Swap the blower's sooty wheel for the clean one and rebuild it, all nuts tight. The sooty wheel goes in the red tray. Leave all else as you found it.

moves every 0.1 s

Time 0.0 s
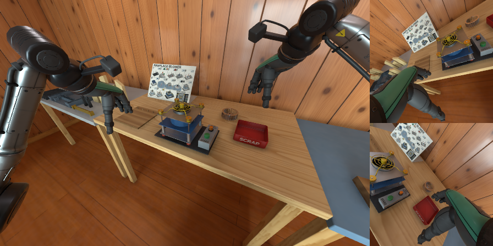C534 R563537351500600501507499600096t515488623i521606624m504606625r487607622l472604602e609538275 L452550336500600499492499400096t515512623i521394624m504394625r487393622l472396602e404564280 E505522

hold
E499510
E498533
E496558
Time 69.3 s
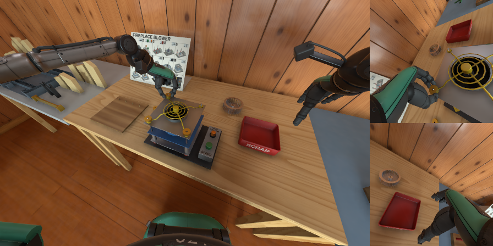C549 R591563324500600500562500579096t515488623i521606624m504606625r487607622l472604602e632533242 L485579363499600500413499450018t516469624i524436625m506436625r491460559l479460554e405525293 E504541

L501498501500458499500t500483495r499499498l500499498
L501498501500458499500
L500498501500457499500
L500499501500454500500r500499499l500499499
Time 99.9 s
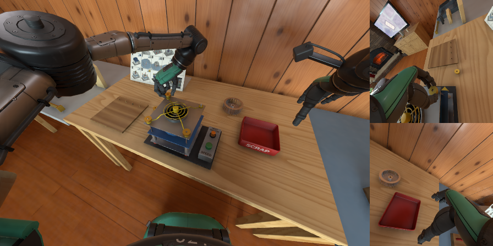C549 R591564324500600500562500579096t515488623i521606624m504606625r487607622l472604602e632533242 L485578364500600500598500520018t515470624i523438625m506437625r490457556l478458551e454519307 E504541

L499502498499462500500e540502495
L500499499500473499500e533501495
L501497500500488499500
L500496499
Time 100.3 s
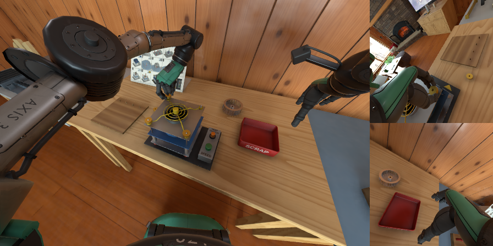C548 R591565324500600500562500579096t515488623i521606624m504606625r487607622l472604602e632533242 L485579365500600500582500557018t515470624i523438625m506436625r490457556l478458550e466521306 E504541

L500498499
hold
L501498500500500500500
hold
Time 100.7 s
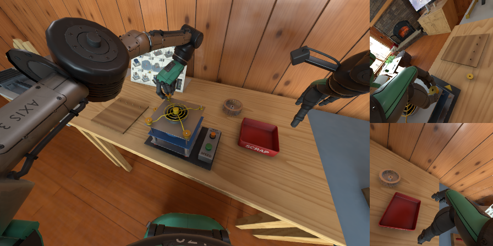C548 R591565324500600500562500579096t515488623i521606624m504606625r487607622l472604602e632533242 L485578364500600500583500556018t516470624i523438625m506436625r490457556l478458550e467521305 E504541

hold
L499499499500501500500
L499494500500505500500t500485495i499506498m500507497
L500487500500511500500t500486495
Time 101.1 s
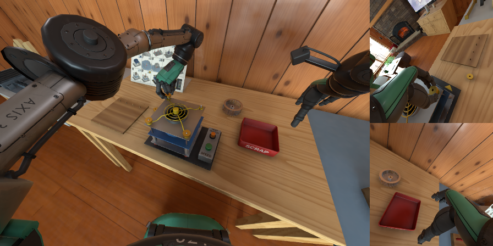C548 R591565324500600500562500579096t515488623i521606624m504606625r487607622l472604602e632533242 L485577364500600500584500554018t516470624i523438625m506436625r490457556l478458550e466519305 E504541

L499479500500519500500t500487496i499505498
L496475500500528500500m500507497
L492478501500536500500t501488497i499505499e464471496
L488484502500541501500e459472493
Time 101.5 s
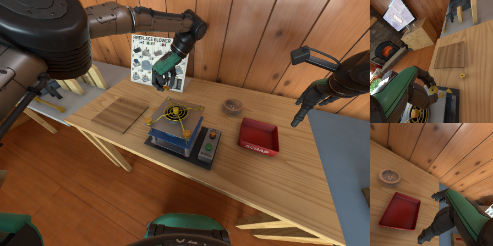C548 R591565324500600500562500579096t515488623i521606624m504606625r487607622l472604602e632533242 L484569365500600500597500524018t515470624i523437625m506436625r490457556l478458550e455508304 E504541

L486489503500544501500m500506498
L486492502500544501500
L486494502500544500500
L485496503500544500500e451488483
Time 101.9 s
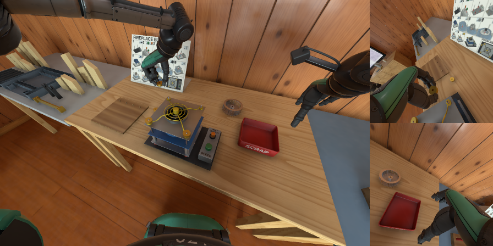C548 R591565324500600500562500579096t515488623i521606624m504606625r487607622l472604602e632533242 L477565366500600500588500453019t515470624i523437625m506436625r490457556l478458550e436499299 E504541

L483497503500544500500e451493481
L483498502500544501500e449500479
L483499503500544501500e451507479
L483500503500544500500e454513479
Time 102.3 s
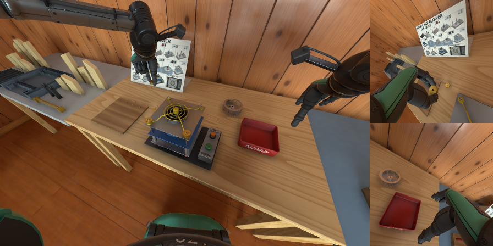C548 R591565324500600500562500579096t515488623i521606624m504606625r487607622l472604602e632533242 L470564367499600500540500408019t515470624i523437625m506436625r490457556l478458550e415498291 E504541

L482501503500544500500e457518479
L482502503500543500500e464520481
L483503504500542500500
L483505504500541500500t500489497
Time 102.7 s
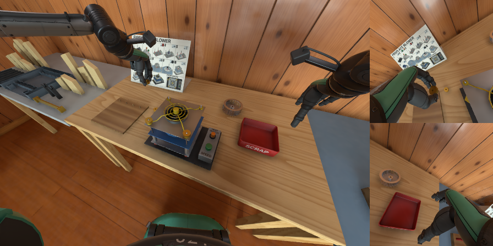C548 R591565324500600500562500579096t515488623i521606624m504606625r487607622l472604602e632533242 L463565369499600500476500403019t515470624i523437625m506436625r490457556l478458550e400507283 E504541

L484508504500540500500
L484511504499539500500e490535504
L484520504499539500500e497538508
L483533504499539500500e505531513
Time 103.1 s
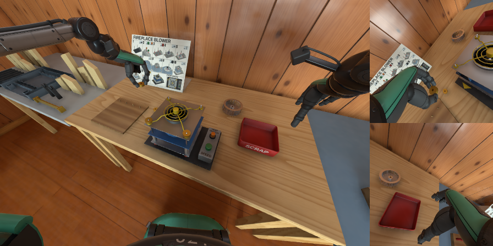C548 R591565324500600500562500579096t515488623i521606624m504606625r487607622l472604602e632533242 L457570370499600500425499433019t515470624i523437625m506436625r490457556l478458550e395520283 E504541

L488542503500529499500e507525512
L495549502500515499500e505522507
L498550500e504518506
L500549500e504517505
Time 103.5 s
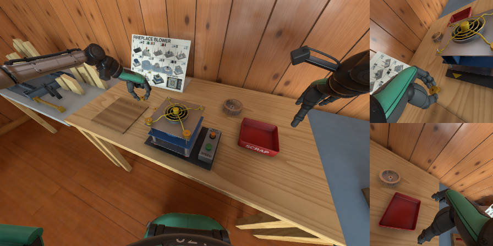C548 R591565324500600500562500579096t515488623i521606624m504606625r487607622l472604602e632533242 L453590371500600500410500457019t515470624i523437625m506436625r490457556l478458550e398530287 E504541

L500544500e504516504
L500540500
L500534500
L500530499
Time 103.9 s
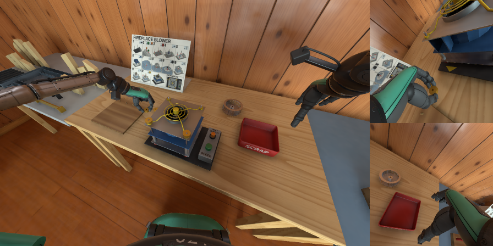C548 R591565324500600500562500579096t515488623i521606624m504606625r487607622l472604602e632533242 L454608371500600499410500456019t515470624i523437625m506436625r490457556l478458550e400537289 E504541

L500524500
L500520500
L500515500
L500511500
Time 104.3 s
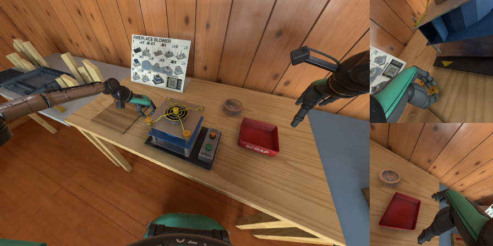C548 R591565324500600500562500579096t515488623i521606624m504606625r487607622l472604602e632533242 L454616371500600499410500456019t515470624i523437625m506436625r490457556l478458550e401541290 E504541

L500506500
hold
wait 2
L499501499t500492498i500503499m500504498
L499500499t500498500i500501500m500501500
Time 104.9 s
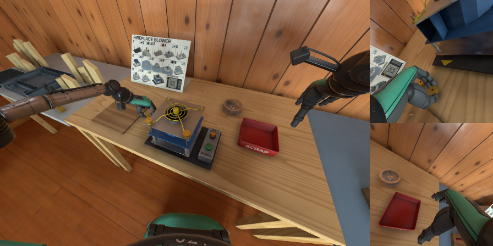C548 R591565324500600500562500579096t515488623i521606624m504606625r487607622l472604602e632533242 L453618371500600500410500456019t515470624i524437625m506436625r490457556l478458550e402542290 E504541

Lt500501500i500499500m500499500
Lt500501500i500499500m500499500
Lt500502500i500498500m500498500
L500499500t500502500i500497500m500498500
L500492500t500506500i500493500m500494500r500501502l500501501e499493500
L500484500t500508500i500491500m500492500r500502504l500501503
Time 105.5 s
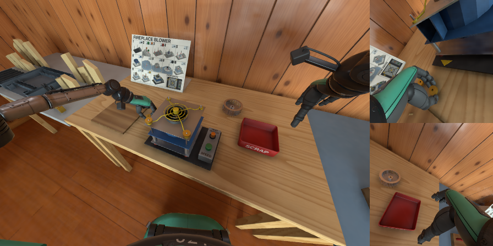C548 R591565324500600500562500579096t515488623i521606624m504606625r487607622l472604602e632533242 L454617371500600500410500456027t514474624i524433625m506432625r490457556l478459551e401541290 E504541

L500476500l501502506
L501469499r500501506
L500460499r500501505l501500502
L500453500r500500504l500500502e494480495
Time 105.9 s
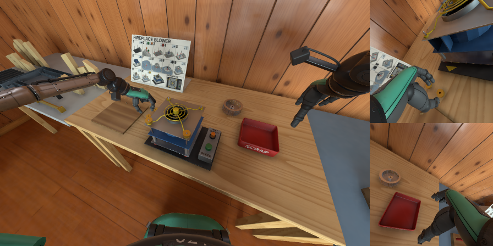C548 R591565324500600500562500579096t515488623i521606624m504606625r487607622l472604602e632533242 L453604371500600500410500456040t514481624i524426625m506425625r490459563l479461556e399536288 E504541

L500448500r500500502e496478497
L501445499500501500500r500500502e497479497
L503444495500506500500l500500502e499482498
L504446489499513500500e502484500
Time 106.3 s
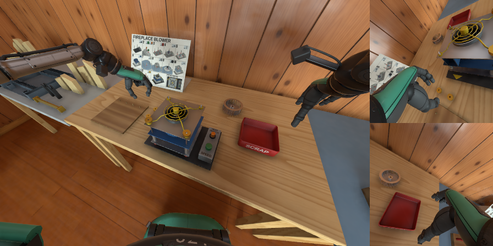C548 R591565324500600500562500579096t515488623i521606624m504606625r487607622l472604602e632533242 L454580370500600501409500460040t514481624i524426625m506425625r490460565l478461558e397526286 E504541

L508456479499526501500r500500501e506488504
L512466471499538501500l501500501e510493508
L514479466499545501500e513497512
L515489465499547500500e515497513
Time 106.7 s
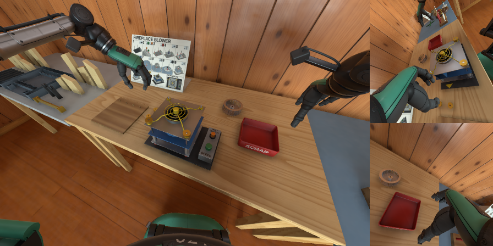C548 R591565324500600500562500579096t515488623i521606624m504606625r487607622l472604602e632533242 L458565359499600501400499508040t514481624i524426625m506425625r490460566l479461560e400523289 E504541

L515496465499547500500
L514499465499547500500
L514503464499547501500
L515505465499547501500e517499512
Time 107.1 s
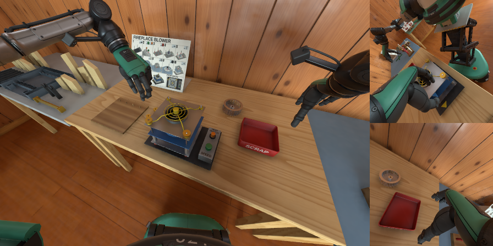C548 R591565324500600500562500579096t515488623i521606624m504606625r487607622l472604602e632533242 L464564344500600501429499570040t514481624i524426625m506425625r490460566l479461560e406523294 E504541

L514508468499545501500e516500511
L512510472499541501500e514501509
L509514479499533500500e512504508
L506516486499524500500e509505506
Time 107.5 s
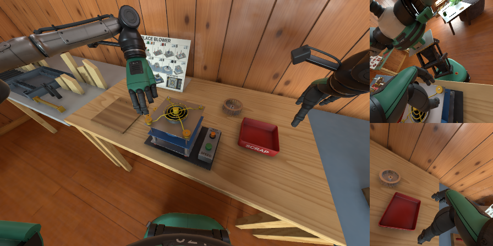C548 R591565324500600500562500579096t515488623i521606624m504606625r487607622l472604602e632533242 L469568332500600501480499598040t514481624i524426625m506425625r490460566l479461560e412523297 E504541

L503515492499515500500e506505504
L501512497499508500500
hold
L500503500
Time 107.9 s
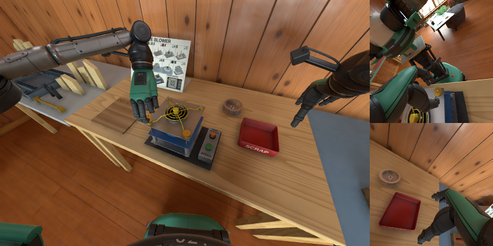C548 R591565324500600500562500579096t515488623i521606624m504606625r487607622l472604602e632533242 L470573330500600500495500600040t514481624i524426625m506425625r490460566l479461560e413525299 E504541

hold
hold
L500505499
L501511498
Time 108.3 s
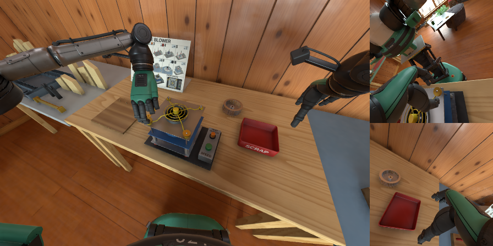C548 R591565324500600500562500579096t515488623i521606624m504606625r487607622l472604602e632533242 L470575330500600500495500600040t514481624i524426625m506425625r490460566l479461560e413525299 E504541

L501513499
L500512500
L500510500
L500507499
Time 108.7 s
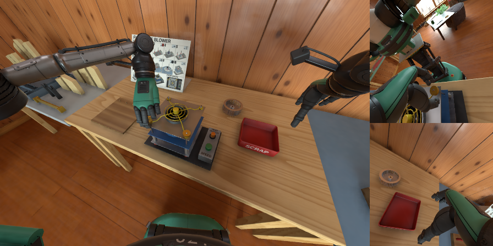C548 R591565324500600500562500579096t515488623i521606624m504606625r487607622l472604602e632533242 L470580330500600500495500600040t514481624i524426625m506425625r490460566l479461560e413528299 E504541

hold
hold
hold
Lt501495500i500505500m500505500
hold
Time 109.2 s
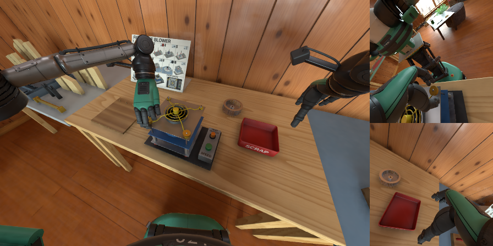C548 R591565324500600500562500579096t515488623i521606624m504606625r487607622l472604602e632533242 L470580330500600500495500600036t515479624i524428625m506428626r490460566l479461560e413528299 E504541

Lt500495500i500505500m500505500
Lt500496500i500505500m500505500
L500500500500499500500t500496500i500505500m500505500
L500500500500496500500t500496500i500505500m500505500
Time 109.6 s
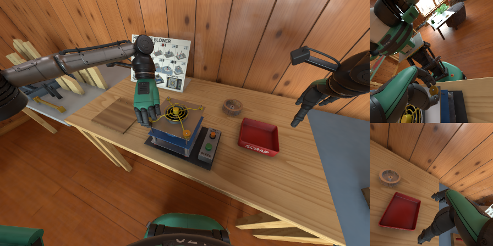C548 R591565324500600500562500579096t515488623i521606624m504606625r487607622l472604602e632533242 L470580330500600500494500600024t515474624i524435625m506434626r490460566l479461560e413528299 E504541

L500500500500490500500t500495500i500505500m500505500
L500500500500483500500t500495500i500501500m500505500
L499500500500468500500t500499499i500502499m500501499e480499487
L499500501500453499500t502492498i499505499m500504498r500500499l500500499
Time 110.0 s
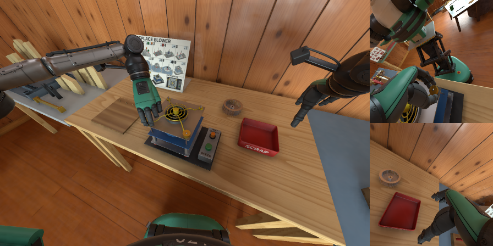C548 R591565324500600500562500579096t515488623i521606624m504606625r487607622l472604602e632533242 L470580330499600500458500591021t514472624i524436625m506436626r490460566l479461560e408529296 E504541

L499499500500446499500t503484495i499509497m500507496r500500497l500500497
L499499500500445499500t504480494i498511497m500510496e462499466
L499499500501445499500r500500497l501500497
L499499500501444499500t504481494i498511497m499510496r500500497l501499498
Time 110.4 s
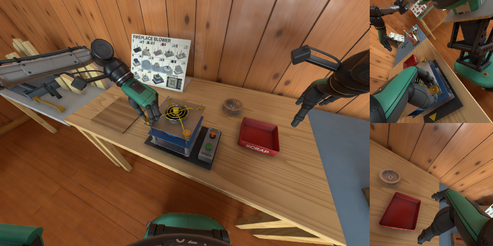C548 R591565324500600500562500579096t515488623i521606624m504606625r487607622l472604602e632533242 L470580329498600500405499531018t514470624i524437626m506437625r490460563l479461556e393528282 E504541

L498499500501444498500l501499498
L498498500501446498500r500500497l500500498e478496465
L499498500501449499500
L500499500501452499500r500500497l500500498
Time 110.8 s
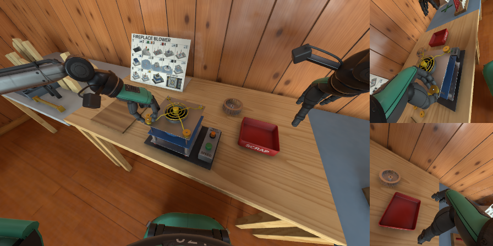C548 R591564324500600500562500579096t515488623i521606624m504606625r487607622l472604602e632533242 L470580329499600500411499455018t515469624i524436626m505437625r491460560l479460554e384527268 E504541

L500498500501454499500
L500498500500455499500
L500499500500454499500i498513496r499499498l500499498
L501499500500451499500e511492520
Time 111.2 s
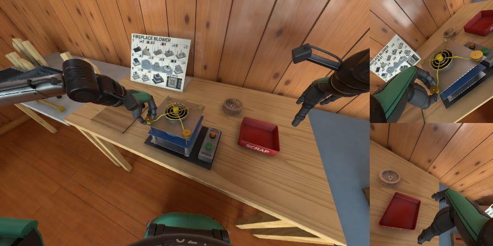C548 R591564324500600500562500579096t515488623i521606624m504606625r487607622l472604602e632533242 L470580329500600499460499408017t515470624i525437626m505438625r490459557l479459552e383527267 E504541

L501499500500448500500
L501499501500446500500i497512496r500498499l500499499
L501499501500445500500e537489546
L501499501500445500500
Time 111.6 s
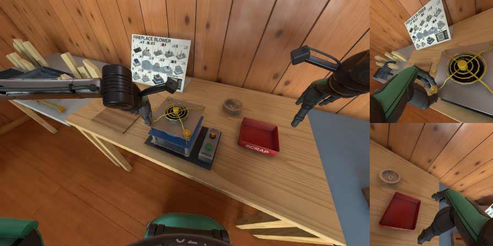C548 R591565324500600500562500579096t515488623i521606624m504606625r487607622l472604602e632533242 L470580330501600500528499404017t515470624i524437626m505439625r490458556l478458551e394523283 E504541

L501500501500445501500m501507497e544490540
L501500500499445500500e546479532
L501500500499445500500e546467524
L501500501499444500500e545463515
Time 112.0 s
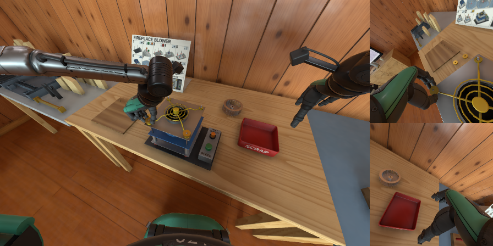C548 R591565325500600500562500579096t515488623i521606624m504606625r487607622l472604602e632533242 L470580330501600501593500464018t514471624i524438625m507438625r490457556l478458550e413515297 E504541

L501499501499449500500e538466508
L500499501499469500500
Lt505480494e508494501
hold
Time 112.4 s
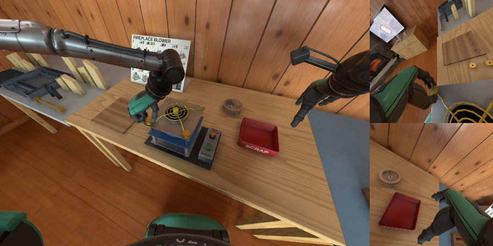C548 R591565324500600500562500579096t515488623i521606624m504606625r487607622l472604602e632533242 L470580330500600501600500501018t513471624i524438625m507438625r490457556l478458550e422506299 E504541

hold
L500500501t504486496i499507497m499505498e503495499
Lt501496499i500502499m500502499e504492498
L500500501499501500500t500501500i500499500m500499500
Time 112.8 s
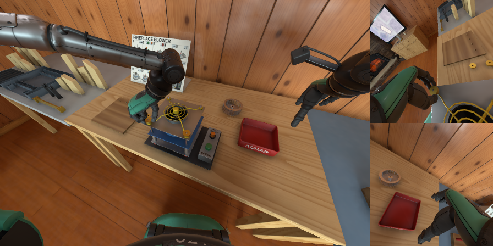C548 R591565324500600500562500579096t515488623i521606624m504606625r487607622l472604602e632533242 L470580330500600501600500501019t513472624i524437625m506438625r490457556l478458550e423504298 E504541

L500500501499503500500t500501500i500499500m501498500e503493498
L500500501500509500500t500502500i500498500m500498500
L500500500500518500500t500502500i500497500m500498500
L500500500499533500500t501505500i500493500m500494500r500501502l500501501
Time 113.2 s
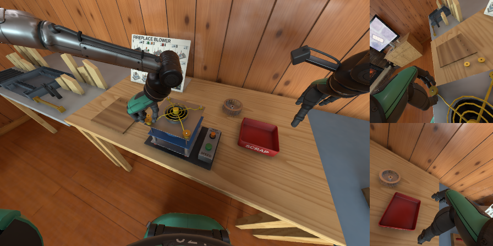C548 R591565324500600500562500579096t515488623i521606624m504606625r487607622l472604602e632533242 L470580330500600500598500480025t513474624i524434625m506435625r490457556l478458551e423502297 E504541

L500499499499547500500m500494500r500501504l500501503
L500499499500553501500t502502500l501502506
L499499499501555501500r500501506l500501504
L499499499500555500500e455509469
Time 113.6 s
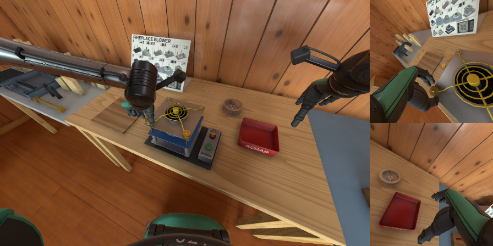C548 R591565324500600500562500579096t515488623i521606624m504606625r487607622l472604602e632533242 L470580330499600500555500416033t515477624i524429625m506429625r490459562l478460556e409502289 E504541

L500499499500555500500r500501505l500500502
L500500499500555500500r500500502e450532461
L499500500500554500500r500500502
L498500501501550500500l500500502
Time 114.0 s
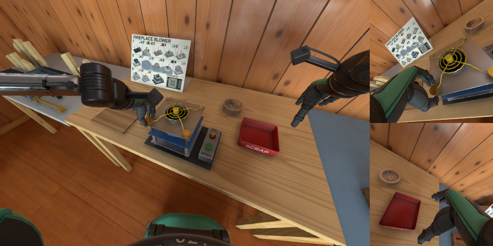C548 R591565324500600500562500579096t515488623i521606624m504606625r487607622l472604602e632533242 L470580330499600499486499401033t515477624i524429625m506429625r490459565l478460557e390513273 E504541

L498500500501546500500
L499500500500543500500
L500499501499542499500l501501501
L500499501499542499500e498511501
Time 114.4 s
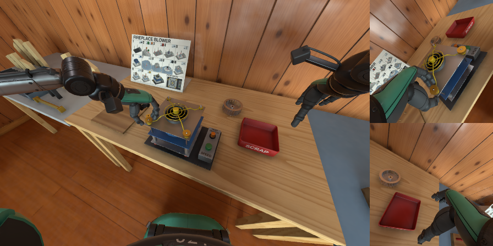C548 R591565324500600500562500579096t515488623i521606624m504606625r487607622l472604602e632533242 L470580330498600500423499437033t515477624i524429625m506429625r490459566l479461559e384519266 E504541

L499500502500543499500
Re500499500 L499501501499544500500e507513517
L500500500499547500500
L501500500499551500500
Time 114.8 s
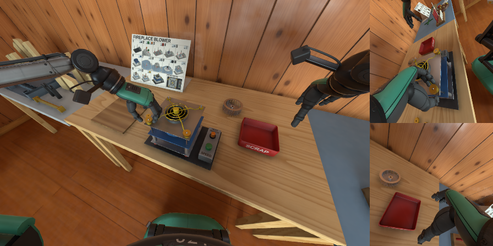C548 R591565324500600500562500579096t515488623i521606624m504606625r487607622l472604602e632533242 L470580330499600501400499500033t515477624i524429625m506429625r490460566l479461560e387524272 E504541

L502499501499554500500
L502500500498555500500e532498539
L501500499499555501500
L501499499499555501500
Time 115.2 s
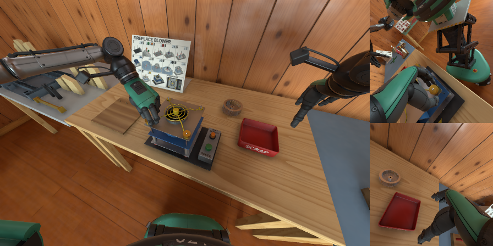C548 R591565325500600500562500579096t515488623i521606624m504606625r487607622l472604602e632533242 L470580330500600501432499573033t515477624i524429625m506429625r490460566l479461560e399525288 E504541

L501500499499555501500e539495531
L501500500499555502500
L501499500500543502500e529495518
L501499499499521501500
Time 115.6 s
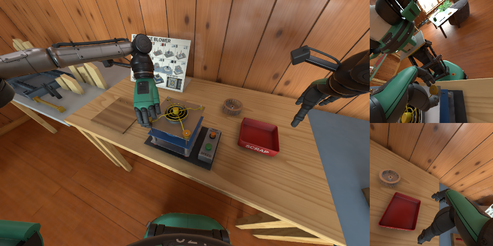C548 R591565324500600500562500579096t515488623i521606624m504606625r487607622l472604602e632533242 L470580330501600500490500600033t515477624i524429625m506429625r490460566l479461560e413523298 E504541

L499499499
L499499500500500501500
hold
Lt500495500i500505500m500504500
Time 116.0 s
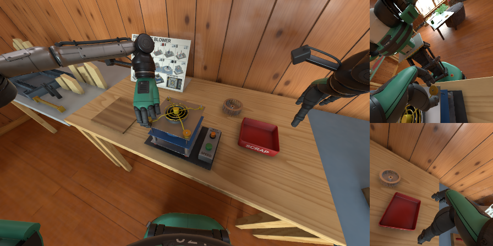C548 R591565324500600500562500579096t515488623i521606624m504606625r487607622l472604602e632533242 L470580330500600500495500600033t515477624i524429625m506429625r490460566l479461560e414522299 E504541

hold
Li500505500m500504500
Lt500496500i500505500m500504500
L500500499500499500500i500505500m500504500
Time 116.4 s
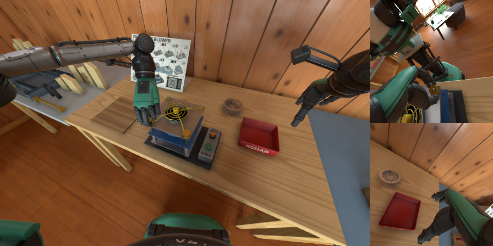C548 R591565324500600500562500579096t515488623i521606624m504606625r487607622l472604602e632533242 L470580330500600500495500600022t515472624i524436625m506435625r490460566l479461560e414522299 E504541

L500500499500498500500t500501500i500505500m500504500
L500500500500494500500t500497499i499501499m500501499
L500500500500488500500t501490498i499503499m500503499r500500498l500500498
L499500501500475499500t502483496i499506498m500505498r500500497e485500491
